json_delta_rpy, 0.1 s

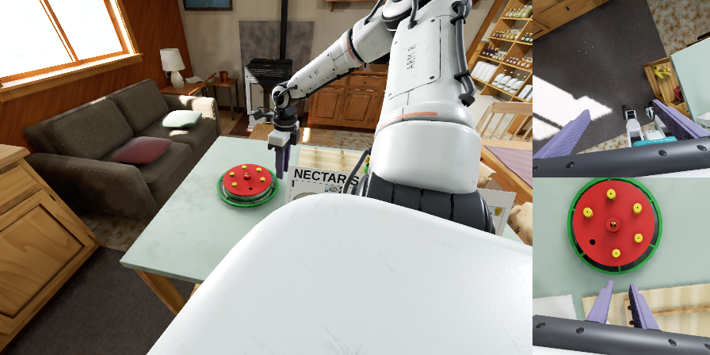R 319 -586 93, -1 0 -100, 1 -100 0, 32. L 464 176 409, 0 0 -100, 0 -100 0, 128. Base. Head -62 40. Camera 110 -75 526, 36 -68 -64, -88 -47 0

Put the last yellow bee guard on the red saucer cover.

{"right": {"position": {"x": -21.7, "y": -7.2, "z": 0.2}, "rotation": {"roll": 0.2, "pitch": -0.1, "yaw": 0.0}}}
